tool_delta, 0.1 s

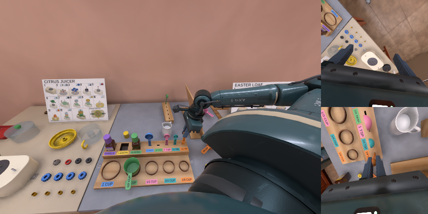R 122 434 341, -19 98 -2, -5 1 100, 9. L -505 164 3, 1 100 -1, -77 0 -64, 110. Base. Head -40 38. Camera 565, 0 61 79, 100 0 0

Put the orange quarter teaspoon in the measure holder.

R499500505500500500491 B500500500 E500500
